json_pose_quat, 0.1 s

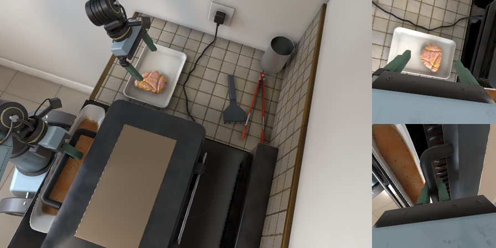R 394 -164 103, 51 -14 -85, 82 -22 53, 18. L 559 146 118, 51 -14 -85, -27 -96 0, 110. Camera 646 -389 883, 6 40 -92, 100 4 8
{"right": {"position": [0.394, -0.164, 0.103], "rotation": [0.219, 0.763, 0.584, 0.170], "gripper": 0.018}, "left": {"position": [0.559, 0.146, 0.118], "rotation": [0.038, 0.953, -0.129, 0.270], "gripper": 0.110}}

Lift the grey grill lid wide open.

{"right": {"position": [0.393, -0.163, 0.124], "rotation": [0.230, 0.760, 0.581, 0.180], "gripper": 0.001}, "left": {"position": [0.558, 0.147, 0.118], "rotation": [0.038, 0.953, -0.129, 0.271]}}
